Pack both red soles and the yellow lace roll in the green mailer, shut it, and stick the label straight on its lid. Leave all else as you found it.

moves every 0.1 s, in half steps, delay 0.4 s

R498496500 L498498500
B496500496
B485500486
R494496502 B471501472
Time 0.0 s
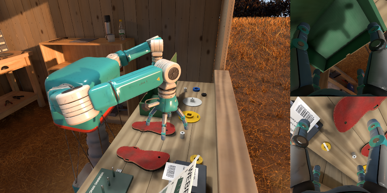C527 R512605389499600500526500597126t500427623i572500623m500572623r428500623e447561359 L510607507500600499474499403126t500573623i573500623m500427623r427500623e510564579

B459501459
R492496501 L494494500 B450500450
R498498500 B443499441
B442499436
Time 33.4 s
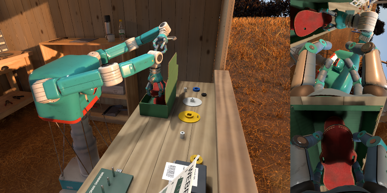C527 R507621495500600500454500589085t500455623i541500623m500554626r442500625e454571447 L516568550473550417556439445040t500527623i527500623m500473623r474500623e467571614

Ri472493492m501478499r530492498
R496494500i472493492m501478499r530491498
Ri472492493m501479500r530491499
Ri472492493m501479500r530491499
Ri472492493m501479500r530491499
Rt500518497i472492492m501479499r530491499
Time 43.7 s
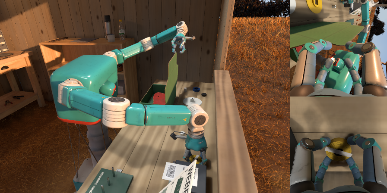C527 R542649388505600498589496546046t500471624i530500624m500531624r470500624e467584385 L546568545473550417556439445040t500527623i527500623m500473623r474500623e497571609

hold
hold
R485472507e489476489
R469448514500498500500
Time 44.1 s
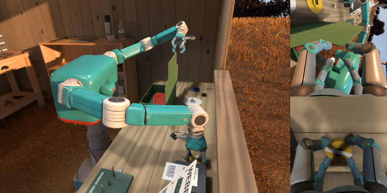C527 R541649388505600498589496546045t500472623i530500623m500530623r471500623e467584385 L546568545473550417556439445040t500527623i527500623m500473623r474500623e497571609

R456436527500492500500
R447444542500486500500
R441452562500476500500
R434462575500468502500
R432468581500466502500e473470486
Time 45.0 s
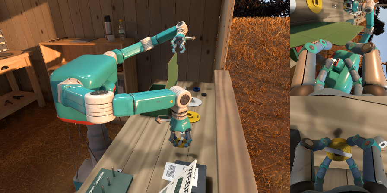C527 R524633404505600499577497563045t500472623i530500623m500530623r471500623e455571375 L546568545473550417556439445040t500527623i527500623m500473623r474500623e497571609

R439472590500464502500
R449476592500462502500
R459478595500462502500e535478539
R469480600500462502500e546480552
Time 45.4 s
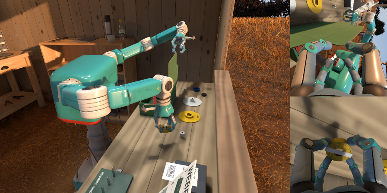C527 R510627422504600500558498582045t500472623i530500623m500530623r471500623e453566375 L546568545473550418556439445040t500527623i527500623m500473623r474500623e497571609

R480482601500462502500
R492488602500462502500
R502492604500464502500
R514494607500464502500
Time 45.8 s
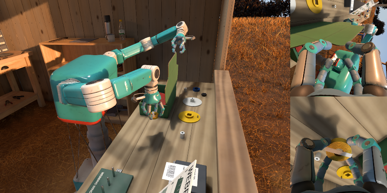C527 R499622443503600500532499595045t500472623i530500623m500530623r471500623e461562384 L546568545473550418556439445040t500527623i527500623m500473623r474500623e497571609

R522496608500462500500e551502596
R528500604500464500500e543502599
R531502603500466500500
R533500603500466500500
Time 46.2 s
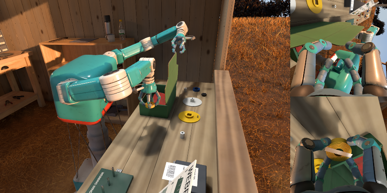C527 R498620466501600500504500600045t500472623i530500623m500530623r471500623e473563401 L546568545473550418556439445040t500527623i527500623m500473623r474500623e497571609

R533500601500466500500
R531502597500468500500
R526500582500472500500
R514498549500482498500
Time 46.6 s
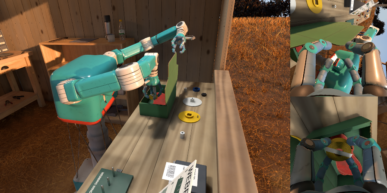C527 R505620489500600500476500597045t500472623i529500623m500530623r471500623e481564424 L546568545474550417556439445040t500527623i527500623m500473623r474500623e497571609

hold
hold
R500498498
hold
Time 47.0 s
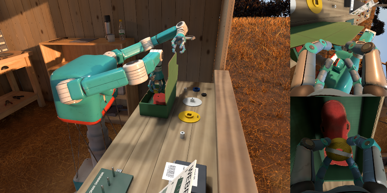C527 R511621509499600500455500589045t500472623i529500623m500530623r471500623e483568443 L546568545473550417556439445040t500527623i527500623m500473623r474500623e497571609

R498502500
R502528498e504512502
R506558496e506528498
R506572496e508538499
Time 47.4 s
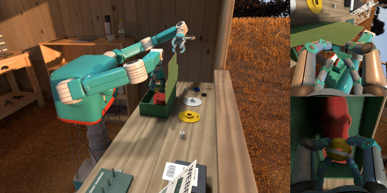C527 R511621509500600500454500589045t500472623i529500623m500530623r471500623e483568443 L546568545473550417556439445040t500527623i527500623m500473623r474500623e497571609

R504570496e508540503
R502558498e506536502
R500544500t500509497i488500496m500487496r513500496e504524504
R500524500t500503499i496500499m500495499r504500499e502514502
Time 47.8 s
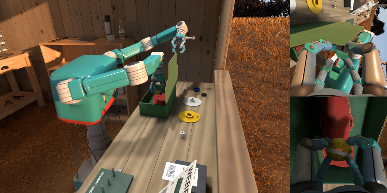C527 R513630509500600500454500589045t500472623i529500623m500530623r471500623e484573443 L546568545473550417556439445040t500527623i527500623m500473623r474500623e497571609

Rt500499500i501500500m500501500r499500500
Rt500498500i502500500m500502500r498500500
Rt500497500i503500500m500503500r497500500
Rt500496500i504500500m500504500r496500500
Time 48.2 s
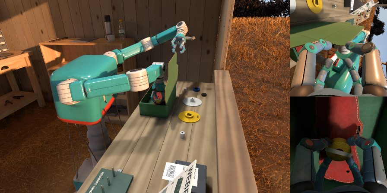C527 R513642508500600500454500589045t500471623i530500623m500530623r471500623e485578443 L546568545473550417556439445040t500527623i527500623m500473623r474500623e497571609

Rt500493500i507500500m500506500r493500500
Ri505500500
hold
Rm500502500r498500500
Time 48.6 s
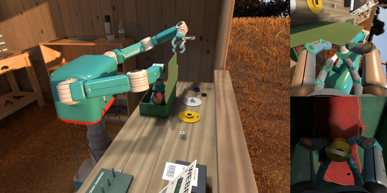C527 R513643508500600500454500589051t500468623i533500623m500533623r468500623e485579443 L546568545473550417556439445040t500527623i527500623m500473623r474500623e497571609

hold
hold
R496496502497500490500t500498500i502500500m500502500r498500500 L491508481
R494496502492500477500 L485520461
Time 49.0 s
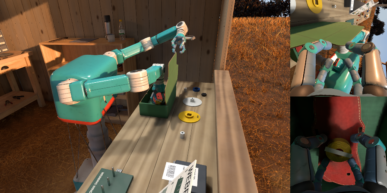C527 R513643508500600500454500589063t500462623i538500623m500538623r462500623e485579443 L546568545473550417556439445040t500527623i527500623m500473623r474500623e497571609

R494496502490500471500 L481524453
R494496500492502473500 L481522454500500498500t500495500i495500500m500505500r505500500
R496500500495500484500 L485518463497504492500t500494500i494500500m500506500r506500500
L488512475495506484500t500494500
Ri502500501m500502501 L489506489492508473500t500497499i496500499m500504499r504500499
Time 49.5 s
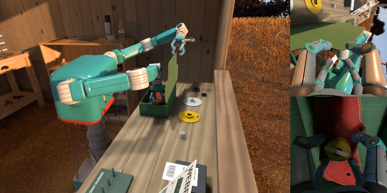C527 R513642509514599496455510589065t500460623i539500623m500539623r460500623e484575443 L544572538473550418556439445040t500527623i527500623m500473623r474500623e497573610

L490500499490510467500t500493497i490500496m500510496r511500496
L490498503490510467500t500499500i498500500m500502500r501500500
L490500503490510467500i501500501m500499501
L490500503491510465500
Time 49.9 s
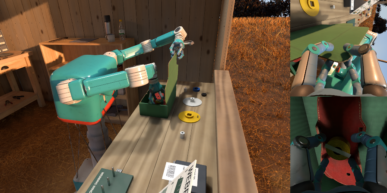C527 R513642509521598494456515588065t500460623i539500623m500539623r460500623e484573444 L541576532476550417546430445028t500520623i521500623m500479623r479500623e496576612

Rm500503500 L490500503491508465500
Ri503500501 L490502503491506465500t500501500
L490504503489506465500
Rm500503501 L490504503491506465500
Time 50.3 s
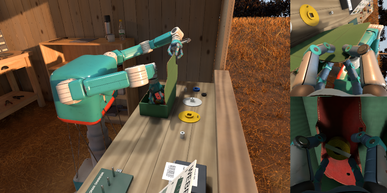C527 R513642509521598494456515588065t500460623i539500623m500539623r460500623e484573444 L539576532483549415522418448025t500519623i519500623m500481623r481500623e494578616

L490506503491504465500
Rm500503501 L490508503491504463500
Ri504500501 L492508501491504463500t500498500
L494510502491504463500m500498501e478512524
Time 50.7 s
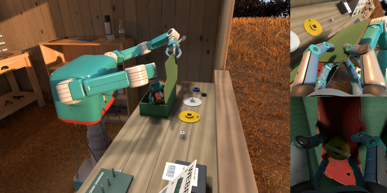C527 R513642509521598494456515588066t500460623i539500623m500540623r460500623e484573444 L537577533492546412497411454026t500521623i520500623m500481623r481500623e490581622

L494512502491506461500t500497499m500497501
Rm500504501 L494514500493506461500
L496516500493504463500
Ri505500501 L498516500493504463500t500496499
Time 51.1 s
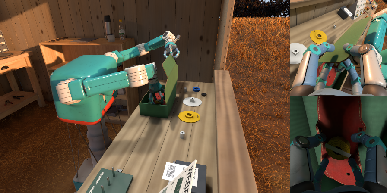C527 R513642509521598494456515588066t500460623i539500623m500540623r460500623e484573444 L535578534502540409473412461026t500522624i520500623m500482623r481500623e485584628

Rm500504500 L500518498493504461500m500496501
L500520498493504461500
L500522498495504464500t500496499
Rm500504500 L502522496495504464500
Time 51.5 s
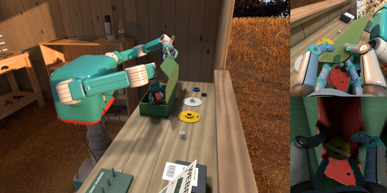C527 R512642509521598494456515588066t500460623i539500623m500540623r460500623e484573444 L534580534509533406448421467026t500521623i520500623m500481623r481500623e481589631

L504522496493502463500
L508524497493502463500t500495499
R500498500i506500501 L508526495493502463500m500500501
R496472500 L510528495491500465500t500495498
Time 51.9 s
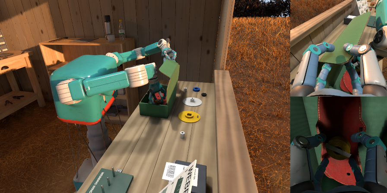C527 R512642509521598494456515588067t500460623i540500623m500541623r460500623e484573444 L535584534515524404427437472029t500521624i520500623m500479623r481500623e479596633

R490438501t500496500i509500500m500504500r495500500 L512532495488500467500m500501500
R484412499t500487500i511500499m500510500r487500500e488444493 L515536493484498477500m500502499
R481406491500498498500t500487500m500510500r487500500 L517538493481496487500
R478408472502494496500i505500499 L510526497486498493500
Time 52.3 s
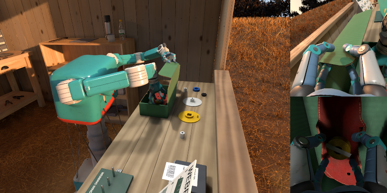C527 R512640509521598493456516588069t500460623i543500624m500543623r460500623e484572444 L536588533520513403413458476028t500520624i520500623m500478624r481500623e477606633

R473416452504490496500
R472420440506488496500m500501500
R473424438506486494500
R473426436506486494500
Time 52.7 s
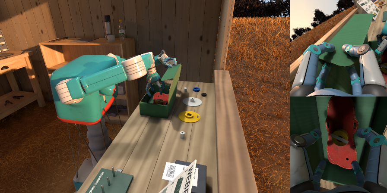C527 R508620506523597495454515588091t500447623i553500623m500553623r448500623e481560439 L539594532523499403408467479026t500519623i520500623m500480623r481500623e475620628

R471426434506486496500e464466419
R473426436506486496500
R475424436506486494500
R483426435509482493500 Lt500497498
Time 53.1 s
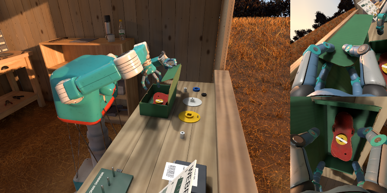C527 R503603492527596502446513583093t500446623i553500623m500554623r447500623e476553420 L539594532523498403408467479026t500519623i520500623m500480623r481500623e475621628

R495426435511480493500
R514436441515478493500
R534448450519474491500 L502502500t500497499
R553466464521474490500
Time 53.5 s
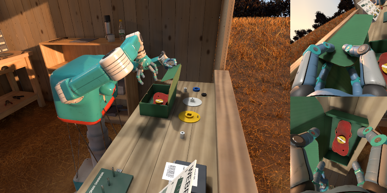C527 R498587478531594512437511577093t500446623i553500623m500554623r447500623e467548402 L539594532523498403408467479026t500519623i520500623m500480623r481500623e475621628

R566480477523474492500e498538472
R579494490523474492500e511542487
R588504499523476492500e524550500 Lt500497499
R594514505523476492500e533550512
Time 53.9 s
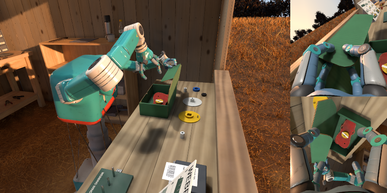C527 R505576467533589530424506565093t500446623i553500623m500554623r447500623e461553389 L539594532523498403408467479026t500520623i520500623m500480623r481500623e475621628

R596518509523476492500
R588518508523478492500
R574516507519482493500
R544508505510490495500
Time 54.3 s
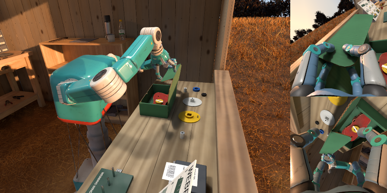C527 R524577467530580551413500550093t500446623i553500623m500554623r447500623e466563389 L539594532523498403408467479026t500520623i520500623m500480623r481500623e475621628

hold
hold
hold
Lt500497499
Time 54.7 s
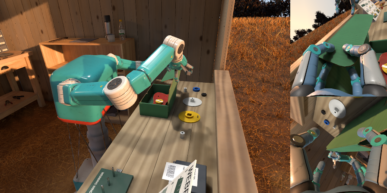C527 R539580469525572565408497538093t500446623i553500623m500554623r447500623e473571395 L539594532523498403408467479026t500520623i520500623m500480623r481500623e475621628

hold
R500498500
hold
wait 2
R489506509496498498500
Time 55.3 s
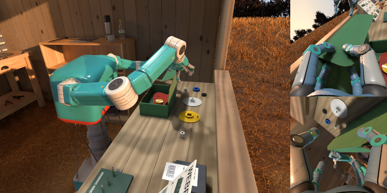C527 R539580469526571565408498538093t500446623i553500623m500554623r447500623e473571395 L539594532523498403408467479026t500520623i520500623m500480623r481500623e475621628

R481516515492496495500 Lt500496500
R485528515494496498500
R491536513 L500502500500500502500t500501499i504500500m500496500r496500500
R489534511 L496498500501500510500t500506499i507500500m500493500r493500500
R483524509 L490494501503500516500t500506499
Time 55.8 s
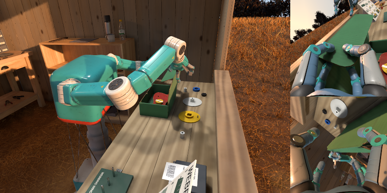C527 R538582470526572564407500537093t500446623i553500623m500554623r447500623e472572395 L539594532523498403408467479026t500520623i520500623m500480623r481500623e475621628

R488510505 L488492505503500518500t500506499m500492500
L487492507503500518500m500494501
R498500500498500500500 L489492515501500516500m500495501
L488490527501500512500t500505501i505500500m500494501r495500500
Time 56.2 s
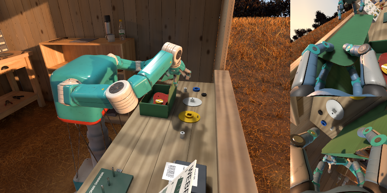C527 R535589473525573563407501536093t500446623i553500623m500554623r447500623e472576393 L539594533523500403409463479031t500523623i524500623m500478623r476500623e475618630

L488486551505500512500t500513501i513500500m500488500r486500500
Rm500497500 L493480568509500513500t500520501i521500500m500481500r479500500
L505474546515498519500t500521500i523500500m500479500r477500500
L517468517522498526500
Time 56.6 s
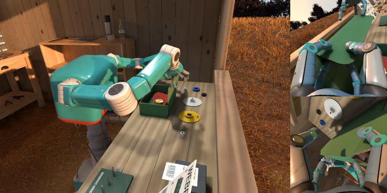C527 R534590473525573563407501536095t500446623i553500623m500556623r447500623e472576393 L536593535523504403414453478043t500528622i527500623m500471623r474500623e472614634

Rm500497501 L524464502524498528500
Rm500496501 L524464498524496530500
L524466496524494530500
Rm500495501 L525468494524496530500
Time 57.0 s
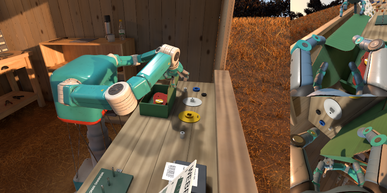C527 R534590473525573563407501536095t500446623i553500623m500555623r447500623e472576393 L536589546522515404421445473084t500549623i548500624m500452624r452500624e471602638

L525474490524498530500
L523478484524498530500
Rm500495501 L524482480522498530500
L524484478522498530500
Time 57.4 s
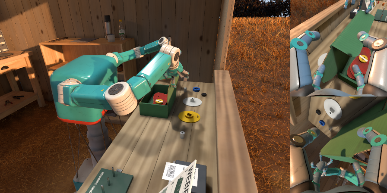C527 R534590473525573563407501536095t500446623i553500623m500555623r447500623e472576393 L541582545518537409436434460093t500553623i553500623m500447624r447500623e479588633

L524488474522498530500
L524492472522498530500
Rm500495500 L524494470522500530500
L524496468520500530500
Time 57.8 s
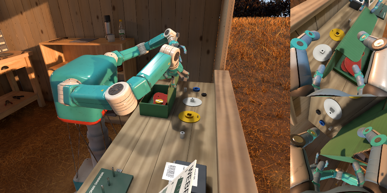C527 R534590473525573563407501536094t500446623i553500623m500554623r447500623e472576393 L547579542508555417453429448093t500553623i554500623m500447624r446500623e490581621

L522498468518500527500
L518500473516500523500
L509498485509500513500
L502498496
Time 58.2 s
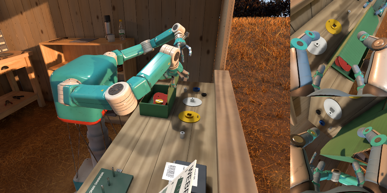C527 R534590473525573563407501536093t500446623i553500623m500554623r447500623e472576393 L552578535493569428470429436093t500553623i554500623m500447624r446500623e500573604

Rm500497501 L500498502500498500500
hold
hold
hold
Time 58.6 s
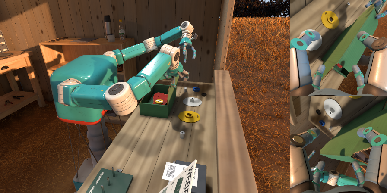C527 R534590473525573563407501536092t500446623i553500623m500553623r447500623e472576393 L555578531483573434479432430093t500553623i554500623m500447624r446500623e504569592

Rm500498500
L494508498500502498500
L488530493502504496500
L482542495502502496500
L476540500
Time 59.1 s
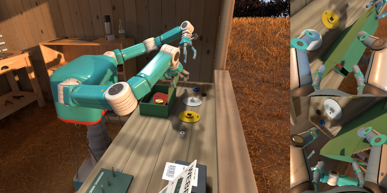C527 R534590473525573563407501536093t500446623i553500623m500553623r447500623e472576393 L555578531484573434480432429093t500553623i554500623m500447624r446500623e504570593

R500504500496504504500e500490502 L480530503504498500500e496518524
R498506498491508511500m500498501 L494518504514494507500e498496500
R496510496489512517500 L504510506519488511500e503482484
R494510494486516521500 L506508506521484512500e503484482
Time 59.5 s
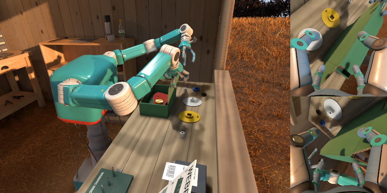C527 R534590473525573563407501536093t500446623i553500623m500553623r447500623e472576393 L553585530484575435477433429093t500553623i554500623m500447624r446500623e503575599

R492510493486520521500 L503508508521478512500e501486490
R492508495489522519500 L501506508519474511500r502500500
R490510497491524519500 L497506508517474509500
R492510499493528520500 L495506508517474509500r503500500
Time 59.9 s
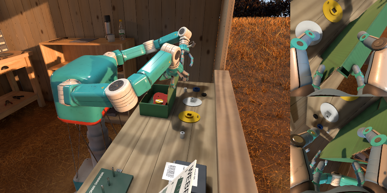C527 R534591473521579557410494543094t500446623i553500623m500554623r447500623e473572396 L552590531484580442486440421093t500553623i554500623m500447624r445500623e503573597

R494508502493528518500m500497500 L494504504517472509500m500499499r504500500
R494506504493528518500 L492504501515472509500r505500500
R493506510495528520500i501500500 L490504497515472511500
R493506518499526520500m500494500 L486504493515472513500r506500501
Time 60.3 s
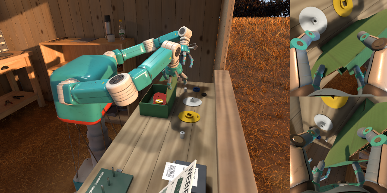C527 R532593471517586547420484558094t500446623i553500623m500554623r447500623e473568398 L552592533486586451507452413093t500553623i554500623m500447624r443500623e502570597

R490506523500524522500 L479504486515476517500r507500501
R490508529504520524500i499500501m500493501 L473508482512480523500r508500501
R487512537508512523500m500493501 L468512476506488525500
R487514541513504519500i496500501 L464514473500498524500m500504501r508500502
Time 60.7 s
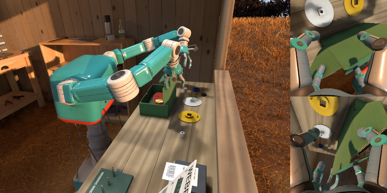C527 R530595472513590541436476573096t500446623i554500623m500556623r447500623e475566402 L550594534487590459529464411094t500553623i554500623m500446623r443500622e502568596

R489512535511500513500i494500501 L469512480499502518500m500505501
R495506520m500495501 L485506489m500506501
Ri493500501 L494502494m500506501r505500501
Ri493500501 Lm500507501
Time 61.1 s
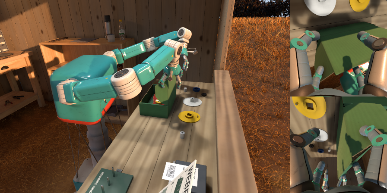C527 R528597478502590544449463578094t500446623i558500623m500554623r447500623e477568406 L544595530476590464543476413098t500553623i554500623m500442622r446500622e503569593

R500502504i492500501 Lr504500500
Rm500497501 Lm500507501r503500500
Ri492500501 Lm500507501
R500502504 L498502496
